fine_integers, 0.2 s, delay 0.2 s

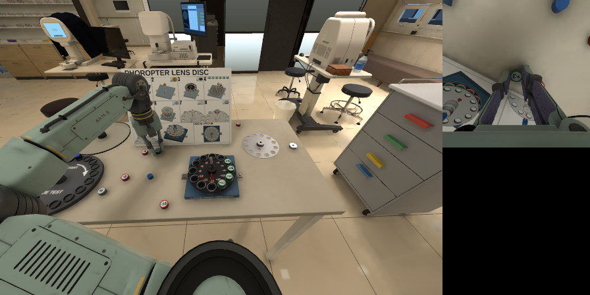R 672 243 24, 0 0 -100, -53 85 0, 22. Base. Camera 238 -2 434, 72 -2 -69, -3 -100 0
67178,24305,2445,-8643,30183,26,2183,0,0,0

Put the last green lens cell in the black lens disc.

67079,24204,3545,-8453,30236,25,1221,-9,24,0
